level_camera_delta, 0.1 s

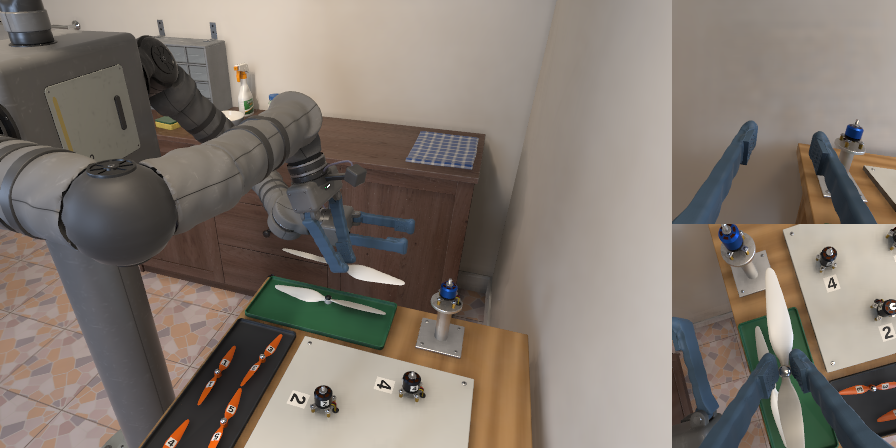R 12 459 634, 32 93 -16, -45 0 -89, 14. L 136 481 752, 95 -2 -33, -33 0 -95, 60. Camera 608, 0 52 86, 100 0 0

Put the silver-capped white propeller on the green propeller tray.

R465556507501490502486 L509497531500500500500
